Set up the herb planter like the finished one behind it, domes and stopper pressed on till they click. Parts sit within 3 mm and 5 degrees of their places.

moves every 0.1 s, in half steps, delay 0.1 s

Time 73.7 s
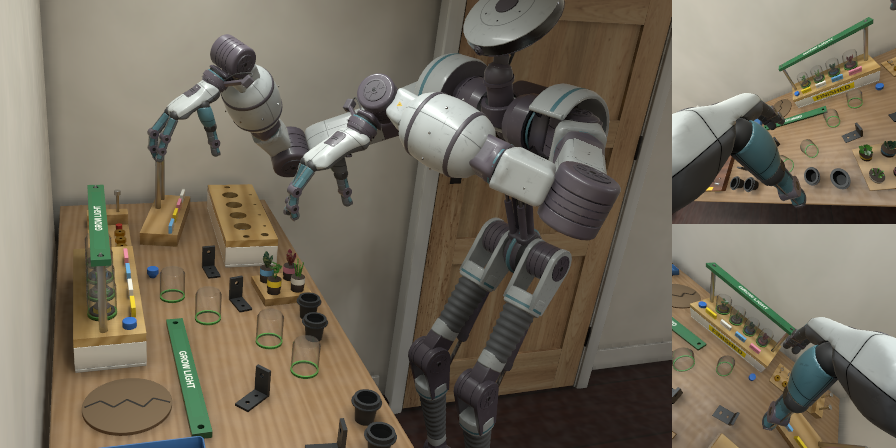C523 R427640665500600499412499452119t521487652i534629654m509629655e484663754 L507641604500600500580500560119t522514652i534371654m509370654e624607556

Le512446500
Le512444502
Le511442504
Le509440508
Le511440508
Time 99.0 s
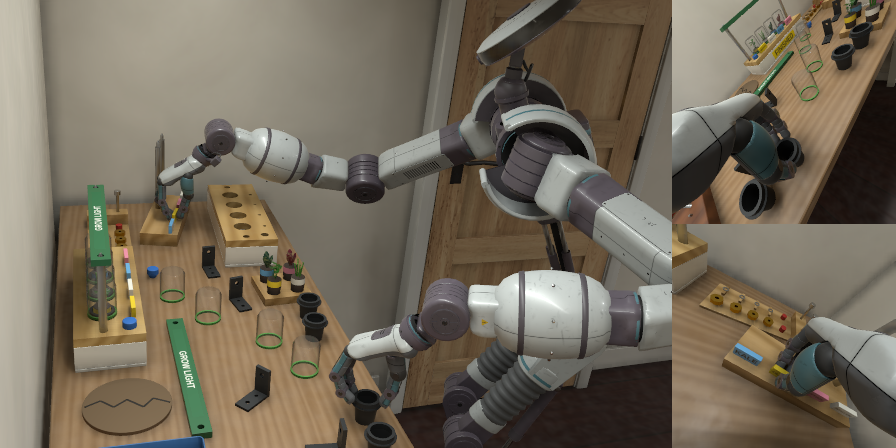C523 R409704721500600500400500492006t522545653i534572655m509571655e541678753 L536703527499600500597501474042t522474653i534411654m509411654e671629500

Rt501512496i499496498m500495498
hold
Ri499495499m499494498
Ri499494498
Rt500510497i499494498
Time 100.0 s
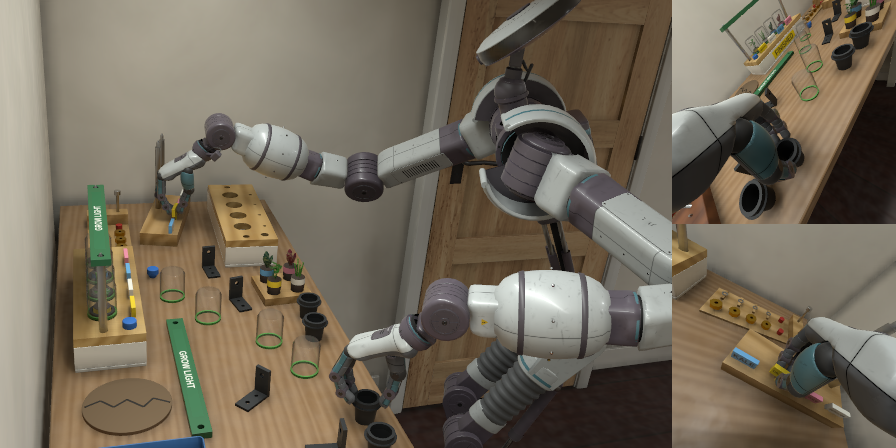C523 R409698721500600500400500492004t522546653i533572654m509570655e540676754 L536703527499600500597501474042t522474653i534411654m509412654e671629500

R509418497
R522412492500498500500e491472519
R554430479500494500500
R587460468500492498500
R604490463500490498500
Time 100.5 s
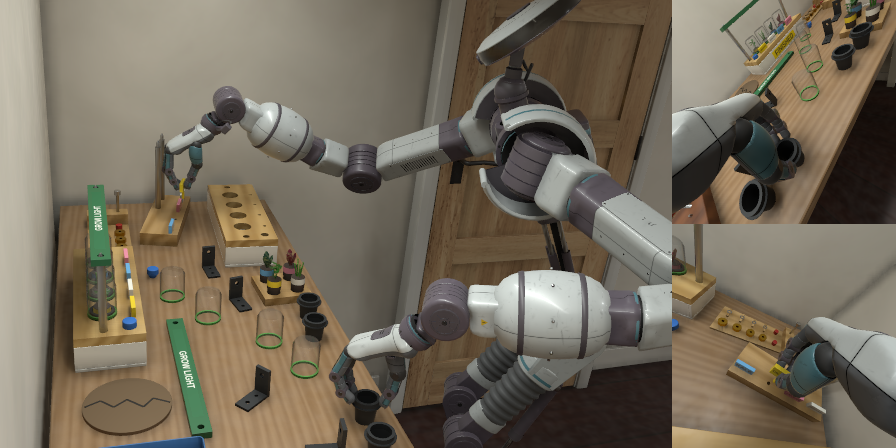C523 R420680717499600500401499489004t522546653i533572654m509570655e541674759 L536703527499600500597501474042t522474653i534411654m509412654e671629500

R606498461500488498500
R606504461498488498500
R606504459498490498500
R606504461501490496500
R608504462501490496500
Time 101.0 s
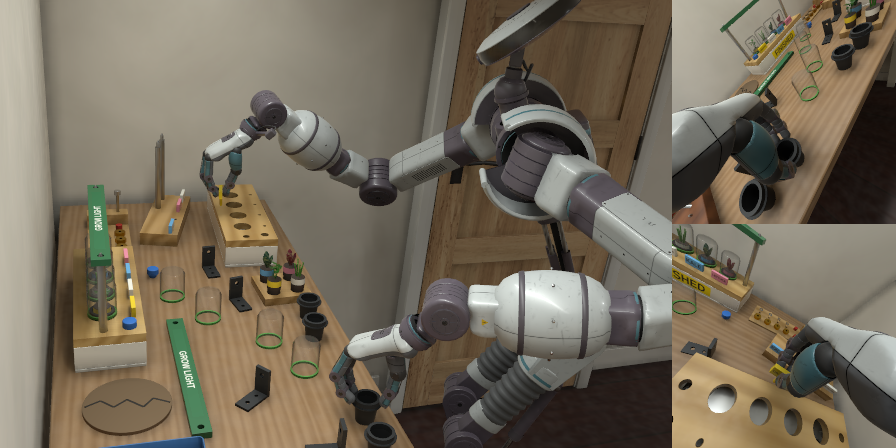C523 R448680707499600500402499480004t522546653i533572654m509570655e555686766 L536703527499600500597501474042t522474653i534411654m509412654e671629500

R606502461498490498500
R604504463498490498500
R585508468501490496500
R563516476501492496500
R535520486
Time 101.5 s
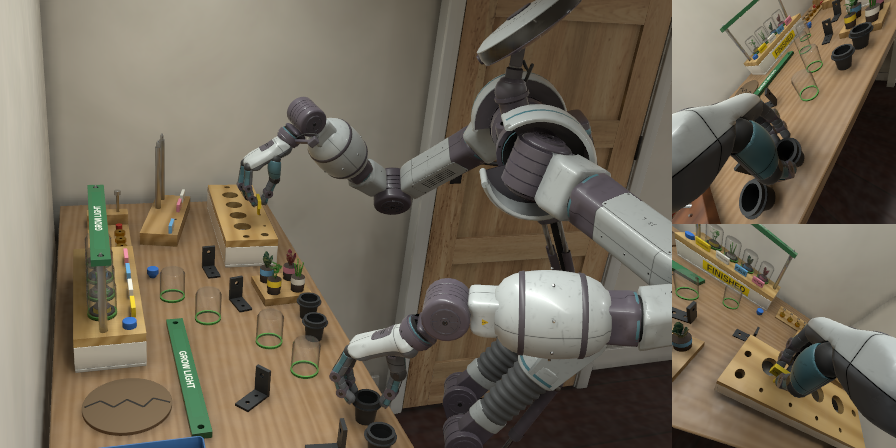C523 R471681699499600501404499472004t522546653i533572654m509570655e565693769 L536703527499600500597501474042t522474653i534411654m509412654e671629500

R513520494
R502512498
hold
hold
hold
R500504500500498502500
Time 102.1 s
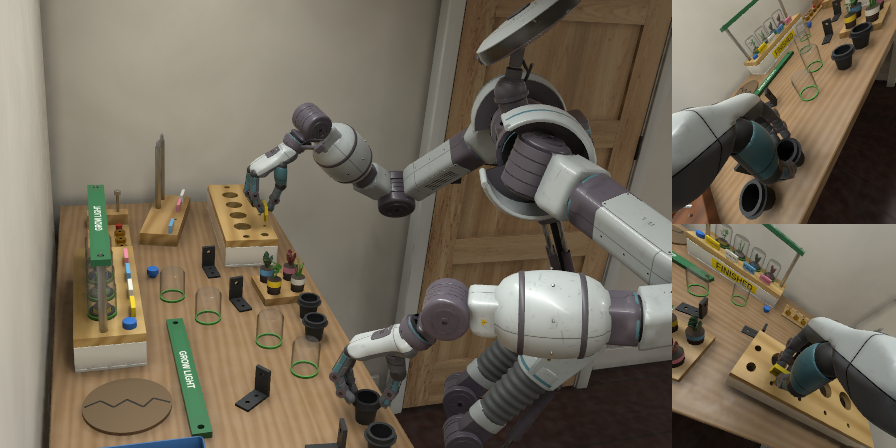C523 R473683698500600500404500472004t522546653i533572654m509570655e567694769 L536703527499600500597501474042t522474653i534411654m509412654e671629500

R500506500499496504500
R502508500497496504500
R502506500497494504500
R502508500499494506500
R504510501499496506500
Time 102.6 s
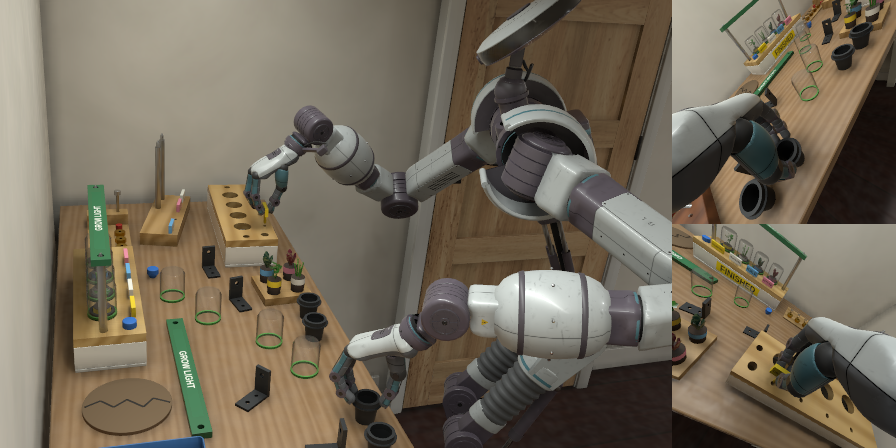C523 R473685698497600499405497468004t522546653i533572654m509570655e570695770 L536703527499600500597501474042t522474653i534411654m509412654e671629500

R502514500
R500514502
R500518500500498500500
R500520500
R500522500
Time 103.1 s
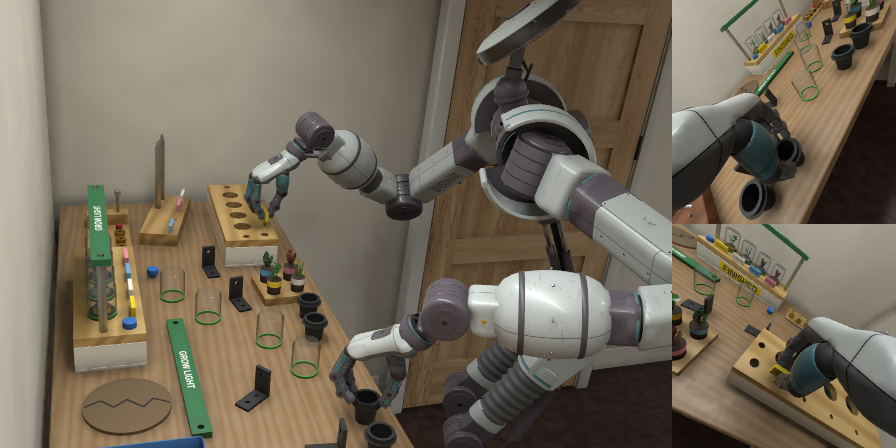C523 R474689699495600498406495466004t522546653i533572654m509570655e573697771 L536703527499600500597501474042t522474653i534411654m509412654e671629500

R500524500
R500522500
R500518500
R500510500
Lt499490498
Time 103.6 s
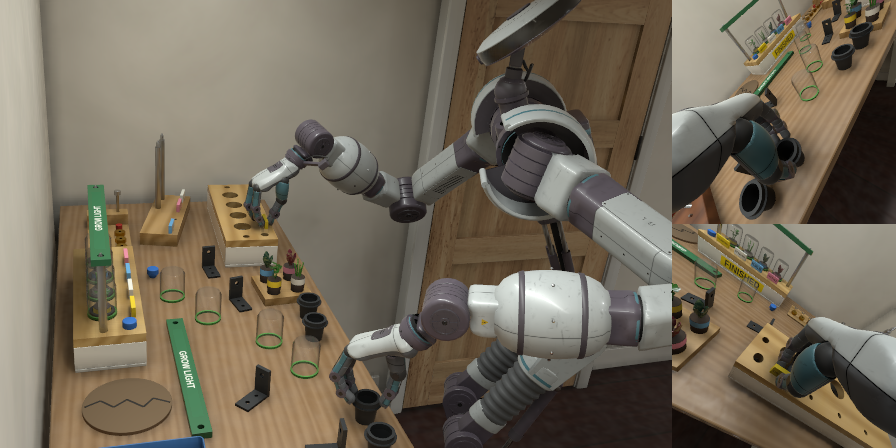C523 R474694699495600498406494466004t521546653i533572654m509570655e576699772 L536703527499600500597501474042t522474653i534411654m509412654e671629500

hold
Rm500494497
Rt501507498i500497499m500495498
R500504500t500502499i500499499m500498499
R500502500t500499500i500501500m499500500
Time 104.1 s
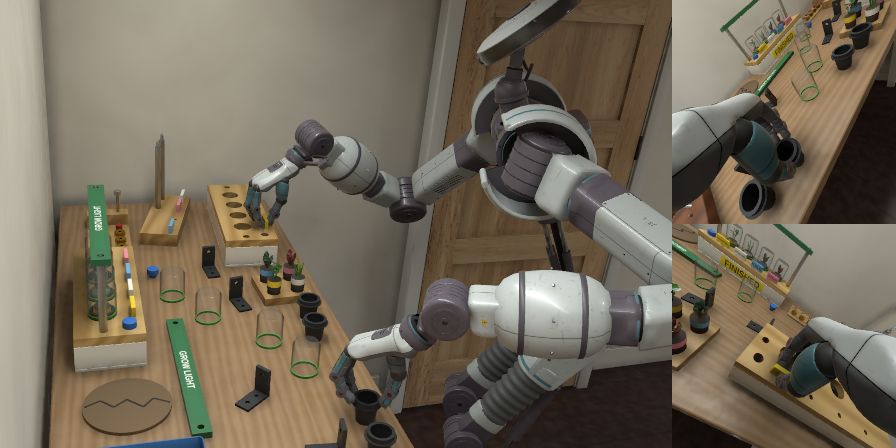C523 R474694699495600498406495466004t522546653i534572654m509570655e576699772 L536703527499600500597501474042t520474653i534411654m509412654e671629500

Rm500501500
Rt500499500m500501500
Rt500499500i500501500m500501500
R500498500t500498500m500501500 L500498500t501490499
R500486500t500493500i500505499m500505499 L500480500
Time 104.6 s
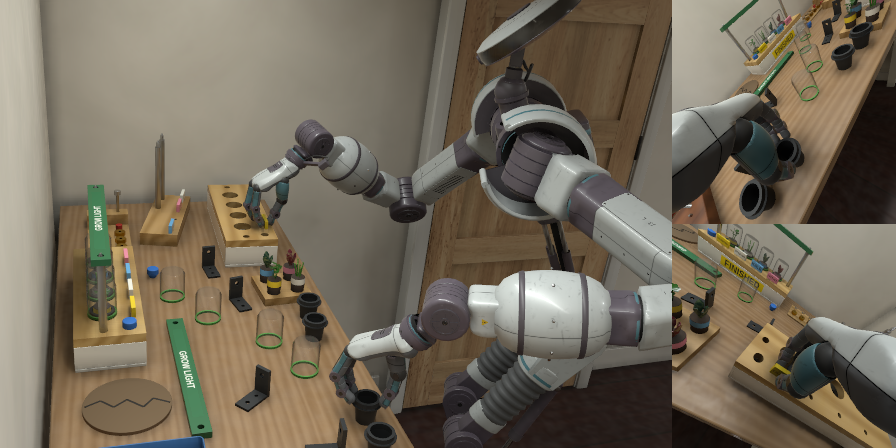C523 R474694699495600498406495466008t522545653i534574654m509573655e576699772 L536703527499600500597501474042t520474653i534411654m509412654e671629500

R500468498t500491500i500507500m500508499 L500456500e506496503
R503450496t500494500i500505500m500506499 L500426500e508492503
R508442489m500503500 L497406504e502488500
R527456462500496500500i500499500 L484402524e484486489
R548480433500490498500 L470414546500500498500e455494478
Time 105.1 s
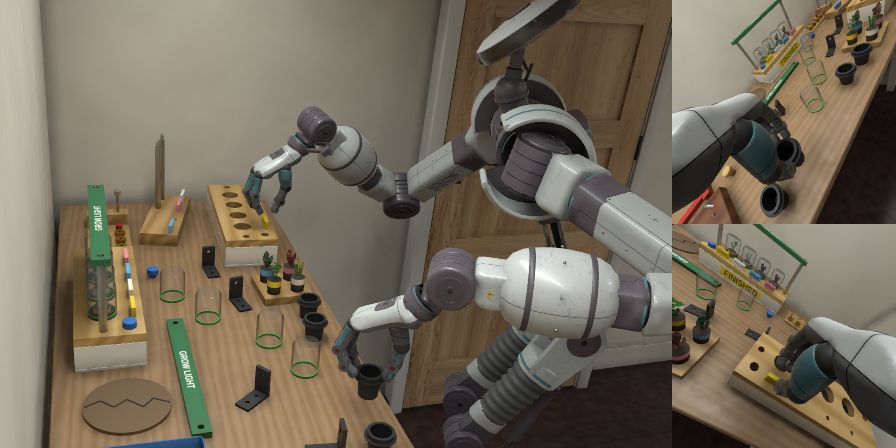C523 R475683697494600498406494466022t521537653i533580654m509580654e571696771 L535686528499600500597501475042t521474653i534411654m509412654e673627500

R561496417501488496500 L454434565e428492467
R562498413501490496500 L444452578e411490462
R561496415500490498500m500499500e482510464 L440464587e399484462
R561498415500488498500e482510460 L440474589t502490498e390484465
R561494415500488498500 L440478591e384482468
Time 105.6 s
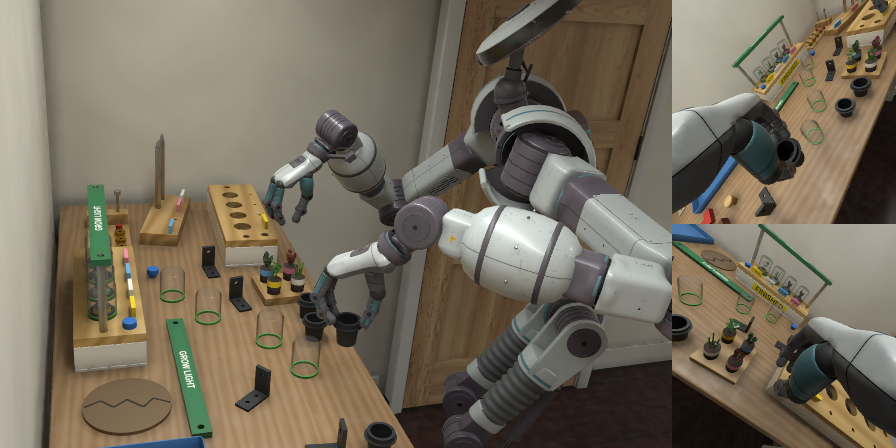C523 R491681675496600499410496457022t521537653i533579654m509579654e567699763 L522672547500600501597500475042t521474653i534411654m509412654e654624492

R564494414501488496500 L440480591e375478474
R563492415501490496500 L440482591e369476482
R561490417500490498500 L440482591e366474489
R561490415500488498500e469504442 L442482591500500502500
R561488415500488498500e453474468 L442480591
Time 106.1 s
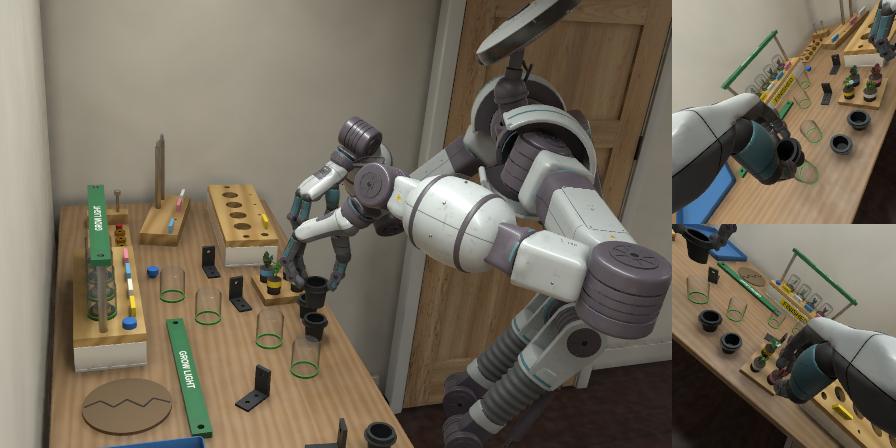C523 R510679651498600499415498447022t521537653i533579654m509579654e560701746 L505666574500600500597500475042t522474653i534411654m509412654e613616486

R561486417499490496500e436444493 L443482594
R558486423499490496500e427430500 L443486596
R548490435499490496500e438438497 L447488596
R535494451e454452494 L447490596
R524494470498496498500e473474491 L450490599
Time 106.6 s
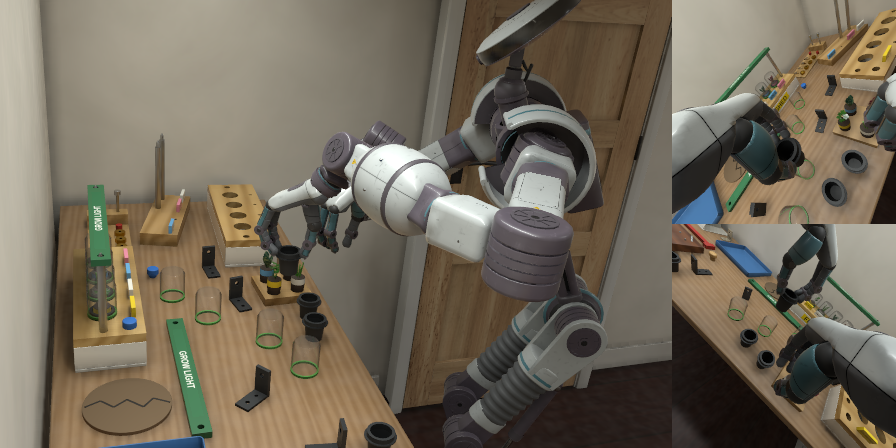C523 R523676633499600500420500440022t521537653i533579654m509579654e546689744 L491662596500600500597500475042t522474653i534411654m509412654e583609491

R515496482 L452494599
R508500491 L454494602
L456496602e389476570
L458498602e396478571
L460500603e401478580
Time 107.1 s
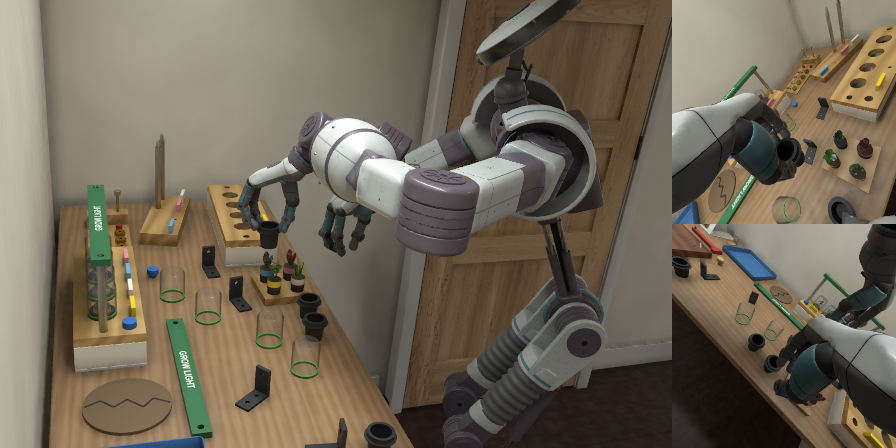C523 R526676630500600500420500440022t521537653i533579654m509579654e542685741 L479661623500600500597500474042t522474653i534411654m509412654e551602506

L462502603e407484583
L464504603e412490588
L466508604e420492588
L468508606e425492593
L472508607e431496596
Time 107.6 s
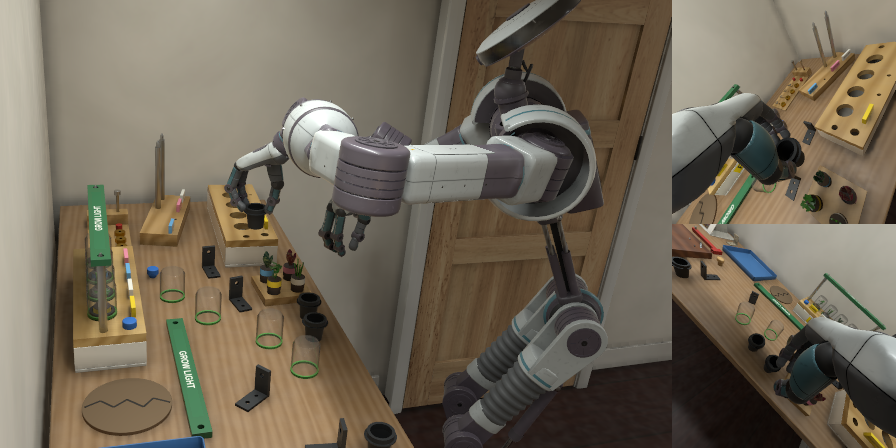C523 R525675630500600500420500440022t521537653i533579654m509579654e542685741 L468662654500600500597500474042t522474653i534411654m509412654e522597534

L473514607e434504600
L473512607e443500598
L473514607e449502599
L472510607502500502500e454504602
L473514607e458510602
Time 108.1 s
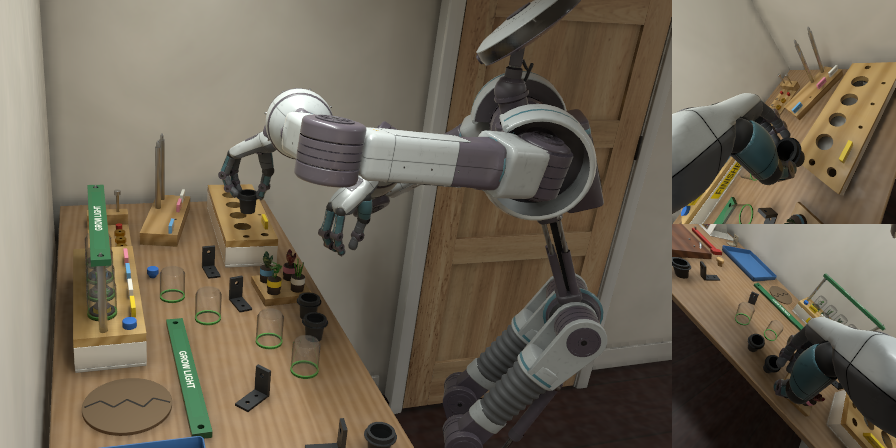C523 R526676630500600500420500440022t521537653i533579654m509579654e542685741 L461665679500600500597500474042t522474653i534411654m509412654e509597556

L473512607e464510603
L474514605e470512602
L474526601e477516600
R500500500 L476538591e480526590
L484550560e487532563
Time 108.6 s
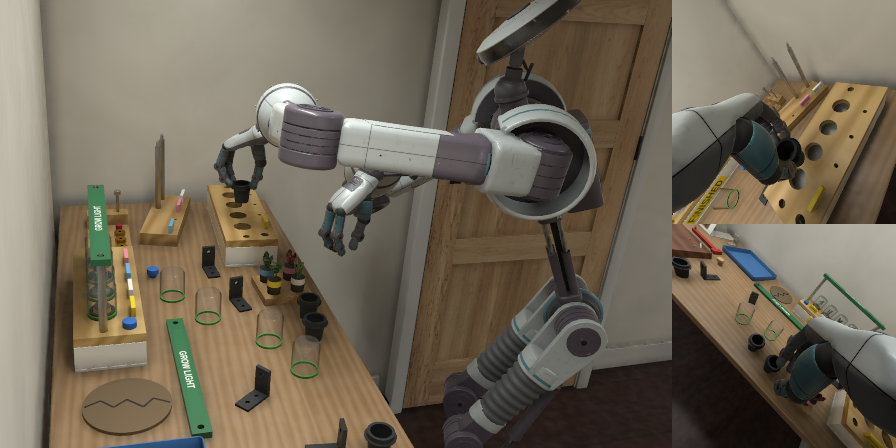C523 R526676630500600500420500440022t521537653i533579654m509579654e542685741 L454671710500600500597500474042t522474653i534411654m509412654e499601589

L491554529e493536531
L495536507e498520510
L500528498
L502512498
hold
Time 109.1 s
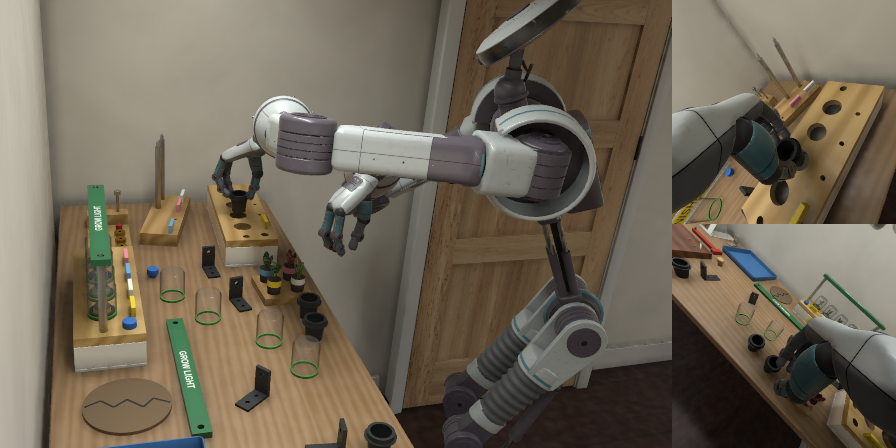C523 R526676629500600500420500440022t521537653i533579654m509579654e542685741 L453680713500600501597500475042t522474653i534411654m509412654e498607593

hold
L498500500
hold
hold
L500506500500500502500
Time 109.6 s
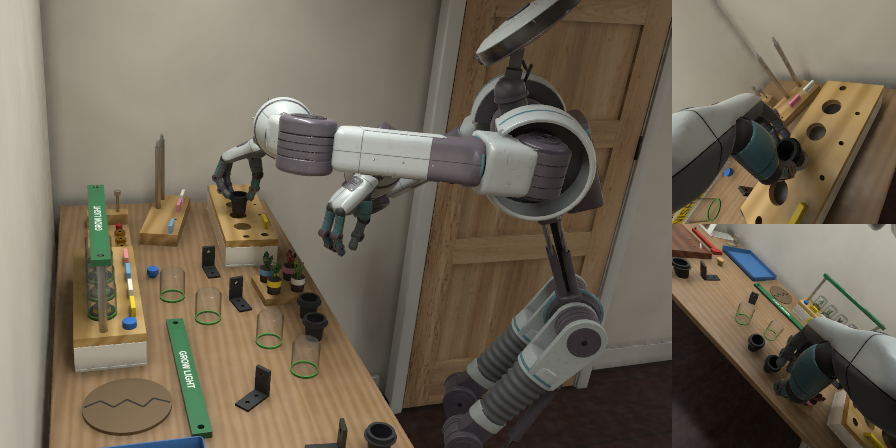C523 R526676630500600500420500440022t521537653i533579654m509579654e542686741 L453680714500600501597500475042t522474653i534411654m509412654e498607593

L498514500497500506500
L498524500
L500530502
L500538500
L500542500e499518504
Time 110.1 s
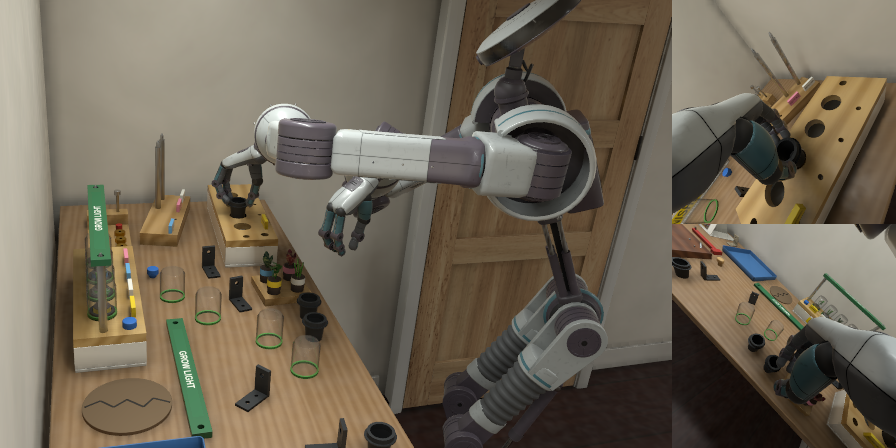C523 R526676630500600500420500440022t521537653i533579654m509579654e542686741 L452687714498600499597502474042t522474653i534411654m509412654e498611594

L500534500
L500524500
L500512500
hold
hold
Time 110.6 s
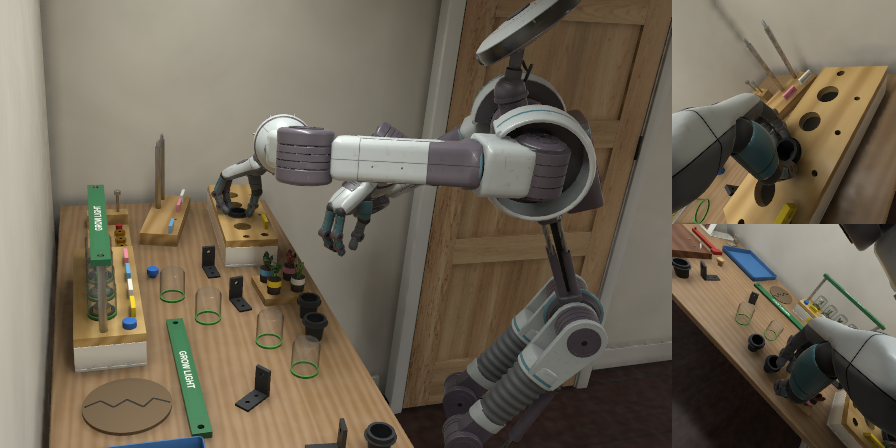C523 R526676630500600500420500440022t521537653i533579654m509579654e542686741 L452693714497600499597502474042t522474653i534411654m509412654e498613595

Lt500495500i500503500m500503499
L500498500t499500500i500501500m500501500
Lt500501500i500499500m500499500
hold
Lt501500500i500499500m500498500
Lt500501500i500499500m500498500
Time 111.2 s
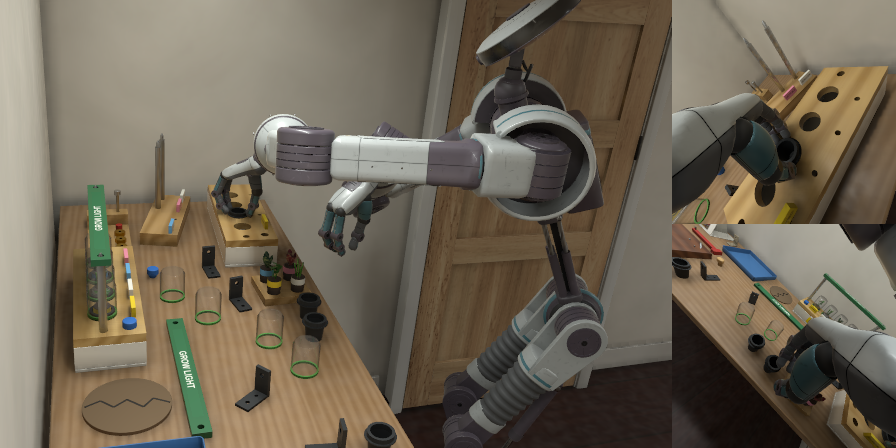C523 R526676630500600500420500440022t521537653i533579654m509579654e542686741 L452693714497600499597502475045t521476653i534410655m509411655e498613595

Lt500505500i500495500m500495500
L500496500t500501500i500498500m500498500
L500484500t500503500i500496500m500496500
L498468498t500504500i500496500m500495500
L486454485m500496500e503472482
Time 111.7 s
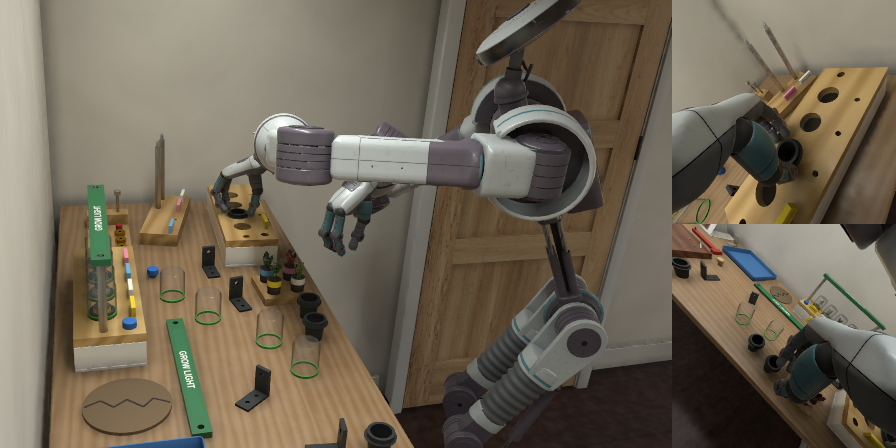C523 R526676630500600500420500440022t521537653i533579654m509579654e542686741 L452690714497600500597503474053t521479653i534405655m509405655e498611594

R498500498500498500500t500497500i500503500m500503500 L471452467500502498500t500502500e503468468
R491506482500494500500t500494500i500507500m500507500e487480506 L452464447500506498500e507478450
R484514463500488500500t500491500i500509500m500510500e474464508 L439482431500508498500e511492439
R468520440500478500500t500490500i500510500m500511500e473466489 L428482423502508498500e513492435
R461530422500470500500t500489500i500511500m500510500e479488468 L430484421502508498500e512494439
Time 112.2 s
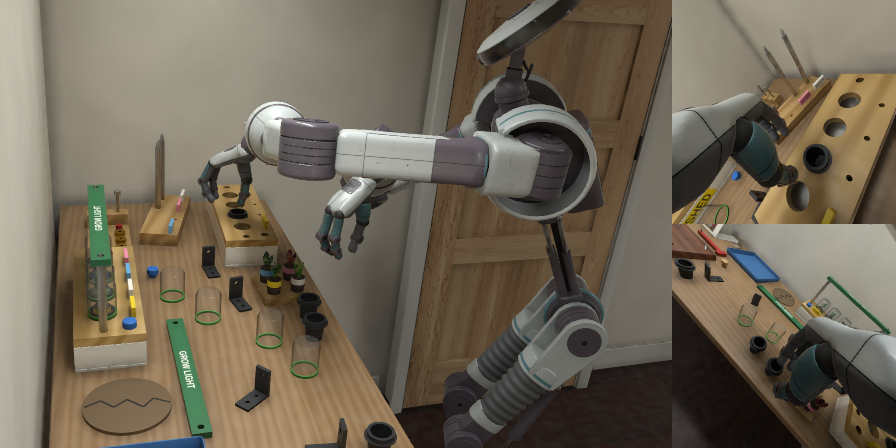C523 R523677625500600500425500434037t521529653i533587654m509587654e538680741 L441681701498600500596502470059t521482653i534403655m509402655e500606582

R456534411498468500500t500490500i500510500m500510500e482496452 L432478425500508498500e513494445
R457534409498468500500 L435472430500508498500e512492453
R460540412498468500500 L449476443e510494463
R463544421498472502500 L463484457502504500500e509496471
R473548445496480501500 L476490474
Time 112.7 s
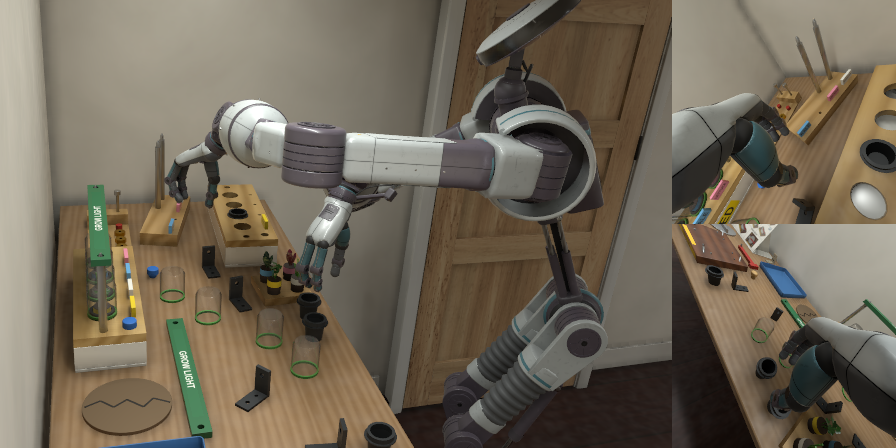C523 R513687602501600501446501416060t521518653i534598654m509599654e533679727 L426675684500600501593500464059t521482653i534403655m509402655e503605571

R485548471496490501500 L484494485500502500500
R495538491 L495500495
R500524498
R500512500
hold
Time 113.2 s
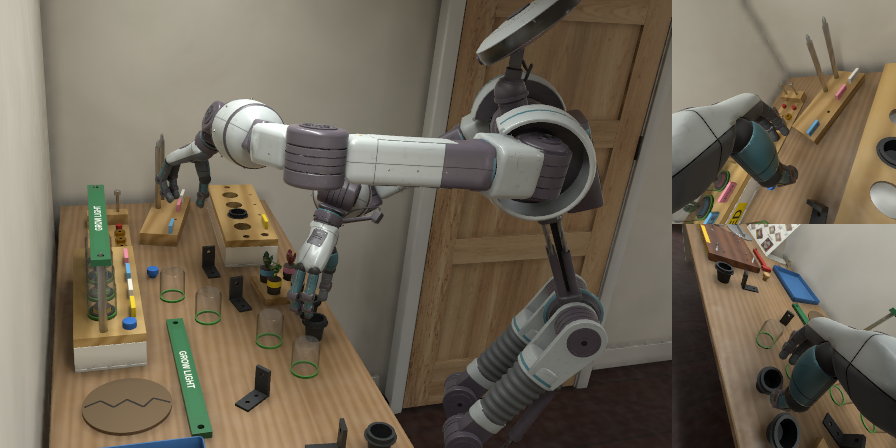C523 R510696596500600499452500412060t521518653i534598654m509599654e535682726 L423674681500600501593501463059t521482653i534403655m509402655e503605570

hold
L500500500
hold
hold
R504512499
R509524497
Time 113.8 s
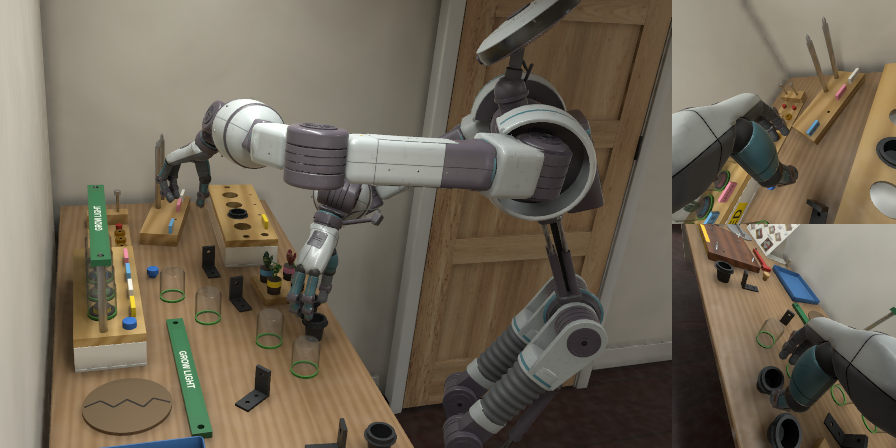C523 R510697596500600499452499412060t521518653i534598654m509599654e536682726 L423674681500600501593501463059t521482653i534403655m509402655e503605570

R509528497502498500500
R507526497t500503500i500499500m500499500
R502522498500500500500t500506500i500495500m500495500
R502518500t500509500i500492500m500492500
Rt500510500i500490500m500490500
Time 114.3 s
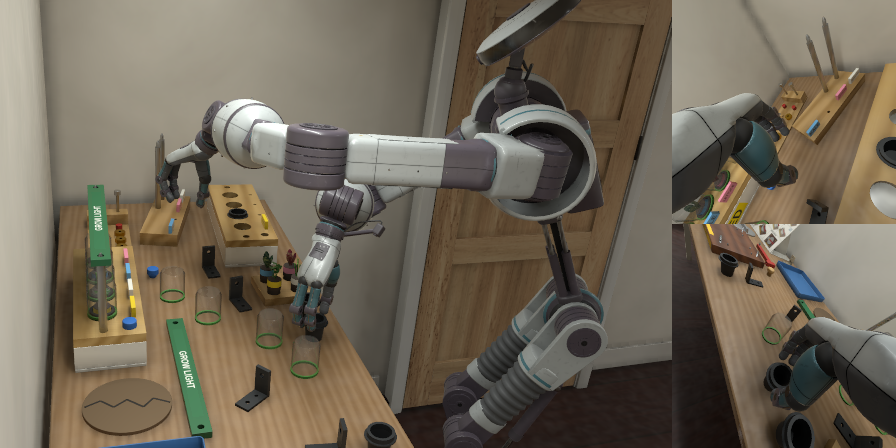C523 R511703595500600500452500412053t521522653i534595654m509596654e538685726 L423674681500600501593501463059t521482653i534403655m509402655e503605570

R500502500t500499500i500498500m500498500
Rt500501500
Rt501504499i500501500m500500499
Rt501506499i500498500m500498499
Rm500497500
Rt500504500
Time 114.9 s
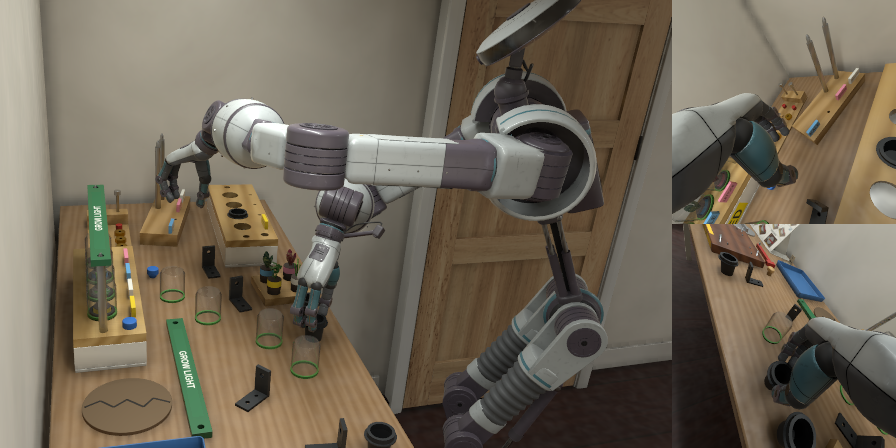C523 R511704595500600499452500412044t522527653i534591654m509591654e538686727 L423674681500600501593501463059t521482653i534403655m509402655e503605570

Ri500497500
Rt500505500i499496500m500497500
Rt500507499m500496499
Rt500509499i499495499m500495499
hold
R500498500t500511498i500494499m500494499
R500482500
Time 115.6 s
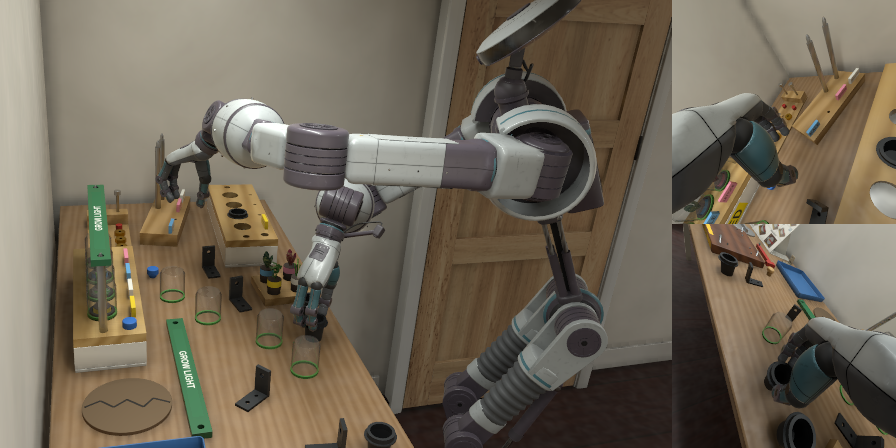C523 R511704595500600499452499412042t521527653i533589654m509590654e538685727 L423674681500600501593501463059t521482653i534403655m509402655e503605570

R500458500
R500426500
R499404504e464454488
R500400524500506500500e467452502
R501412551500514498500
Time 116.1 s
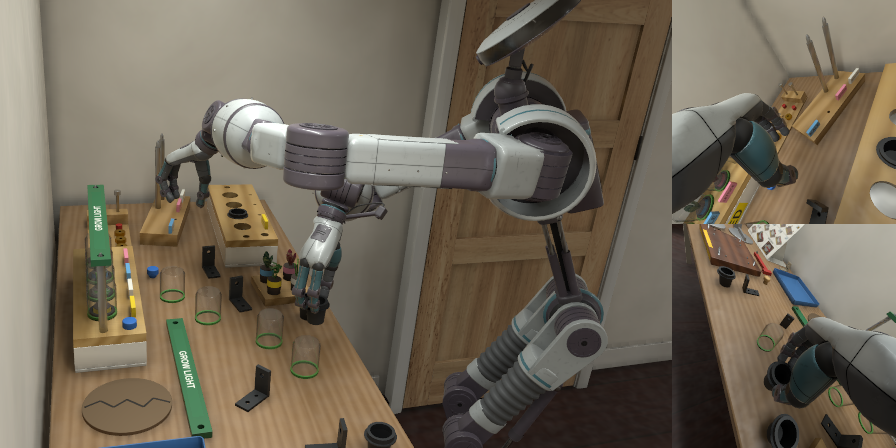C523 R511690596500600499453499412042t521527653i534589655m509590654e533679725 L423674681500600501593501463059t521482653i534403655m509402655e503605570

R501430577500520498500
R500446593502522500500
R500464606502524500500
R502472608502526498500
R502478608500528498500
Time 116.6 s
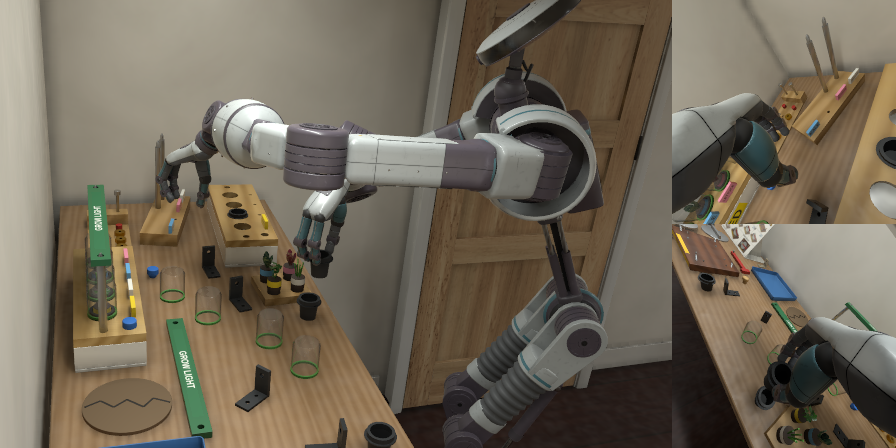C523 R511672619500600499436499423042t521527653i534589655m509590654e533674742 L423674681500600501593501463059t521482653i534403655m509402655e503605569

R500480608502528498500
R499480609502526498500e528488584
R499480609502526500500t502511498
R495482611502526500500
R491484610502528498500
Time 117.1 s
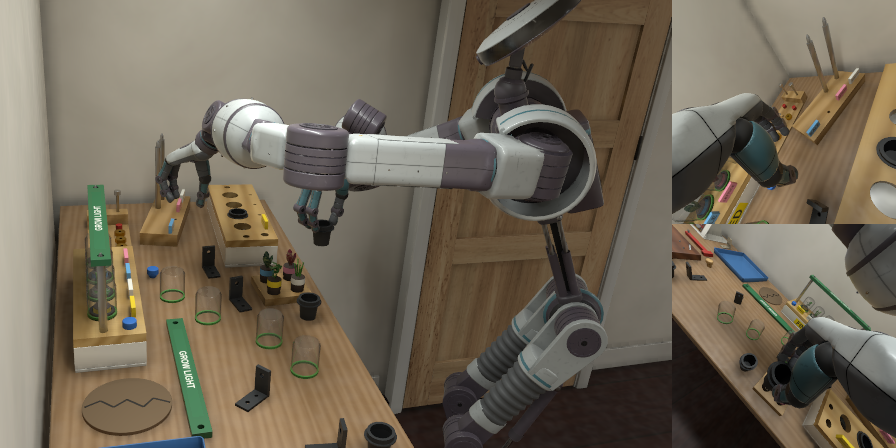C523 R511666647500600499419499441042t521527653i534589655m509590654e542672763 L423674681500600501593501463059t521482653i534403655m509402655e503605569

R485484609502528498500
R479488608502530498500
R473490607502530498500
R468492606502530500500
R460494603502528500500
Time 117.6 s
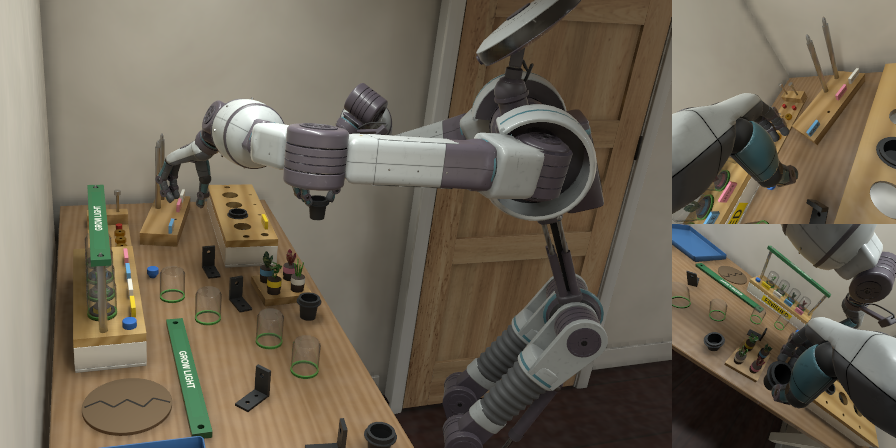C523 R506662675500600499407500464042t522527653i534589655m509590654e554668782 L423674681500600501593501463059t521482653i534403655m509402655e503605569

R454498600500530500500e545480558
R449500599500530500500
R445502596502530500500
R438506591502528500500
R432508586502528500500
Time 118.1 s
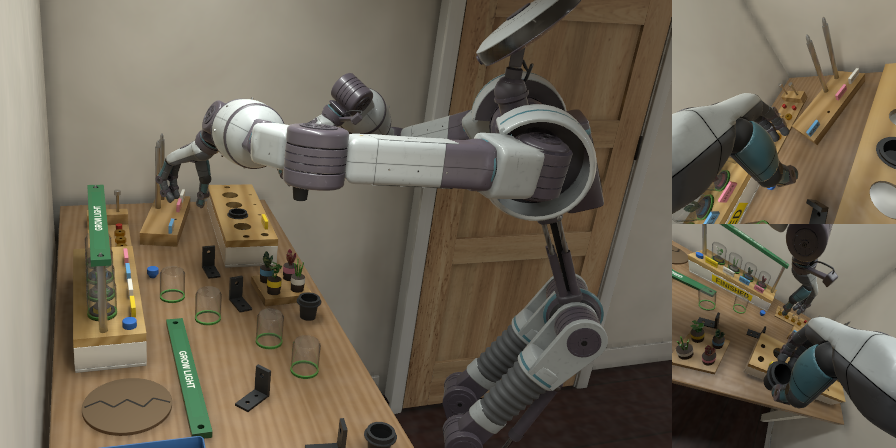C523 R495662699501600499401501487042t522528653i534589655m509590654e563665793 L423674681500600501593501463059t521482653i534403655m509402655e503605569

R427510581502528500500
R426512579502528502500
R422514576502528502500
R420516576502526502500
R418516573502526502500e492490499
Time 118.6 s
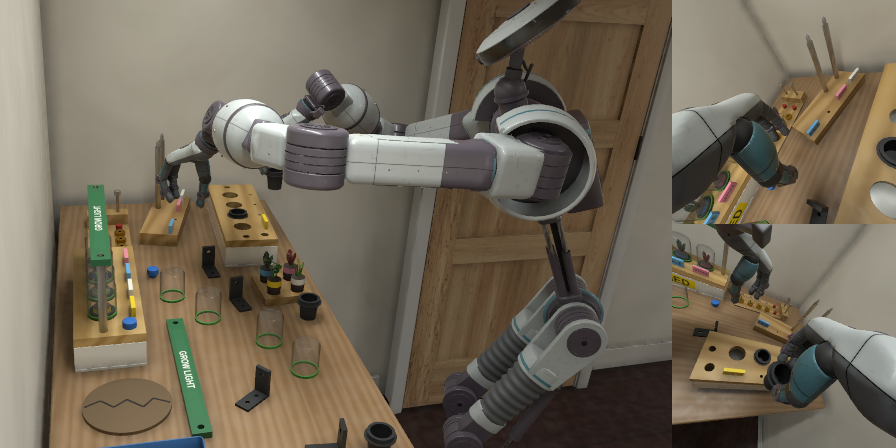C523 R475665721501600499401501513042t522528653i534589655m509590654e566663797 L423674681500600501593501463059t521482653i534403655m509402655e503605570

R418516573502526502500e487488496
R419514571502528502500e481492491
R421520570502526500500e480496486
R423530568502524502500e482500487
R431540561502522502500e486504485
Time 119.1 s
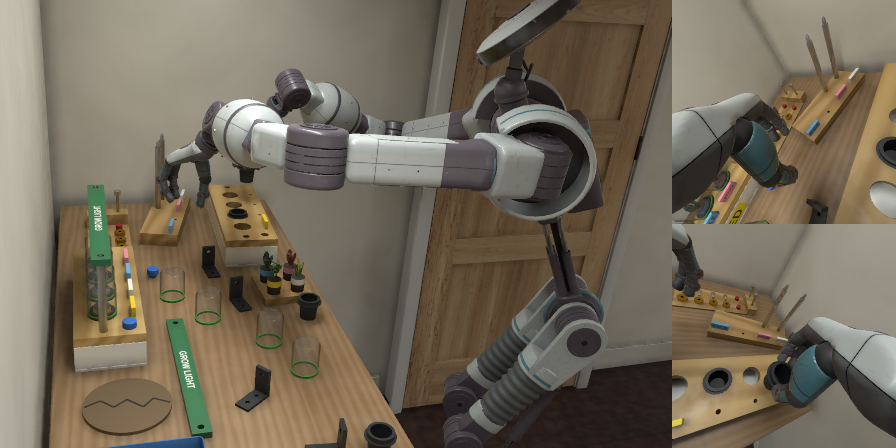C523 R452670742501600500408501538042t522528653i534589655m509590654e561661795 L423674681500600501593501463059t521482653i534403655m509402655e503604570

R455552539502516502500e494514489
R474550520502508502500e503516492
R491544505
R498524500
hold
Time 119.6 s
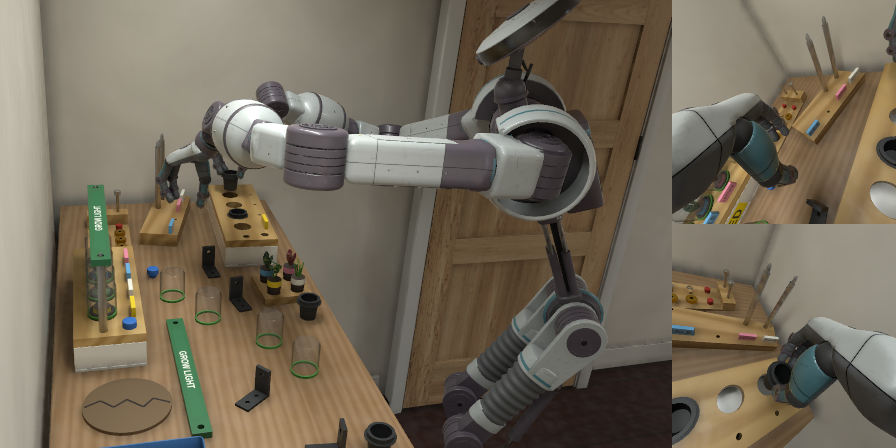C523 R443680750501600500412501547042t522528653i534589655m509590654e561663793 L423674681500600501593501463059t521482653i534403655m509402655e503605570

hold
R498500500
hold
hold
hold
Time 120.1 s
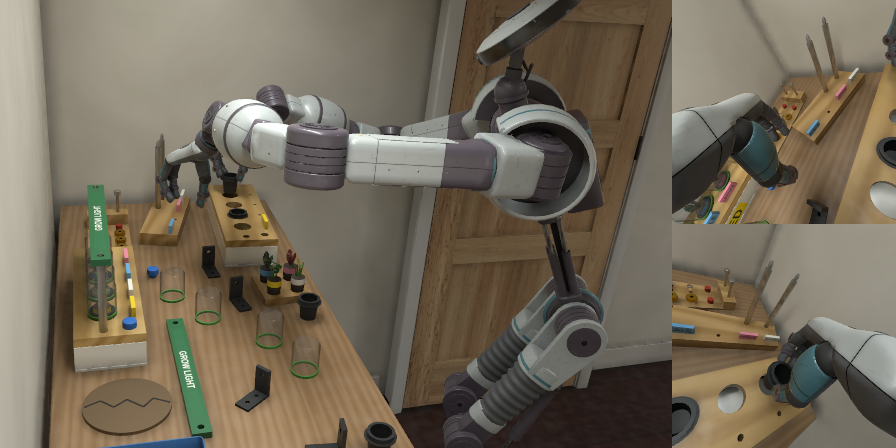C523 R443682750500600500412500547042t522528653i534589655m509590654e562664793 L423674681500600501593501463059t521482653i534403655m509402655e503605570

R501504496502500500500
R503508496504502501500
R503514496504500501500
R501518496504500501500
R500524498
R500530498
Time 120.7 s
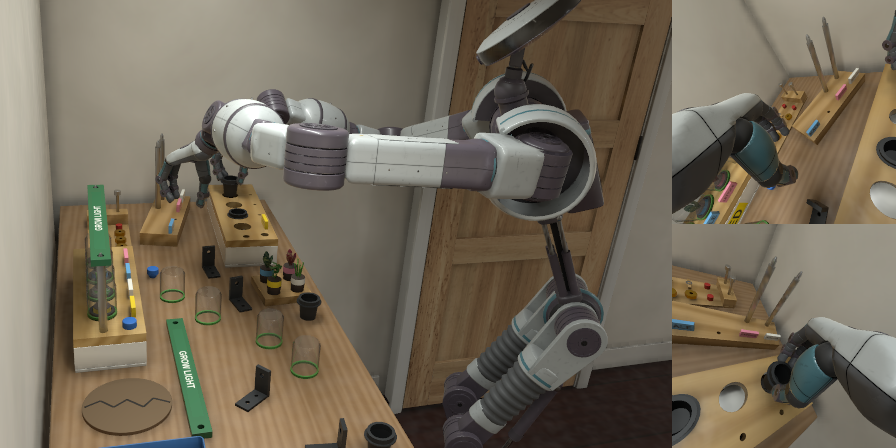C523 R444685749500600503412498548042t522528653i534589655m509590654e562666792 L423674681500600501593501463059t521482653i534403655m509402655e503605570

R500534500
R500536500
R500528500
R500520500
hold
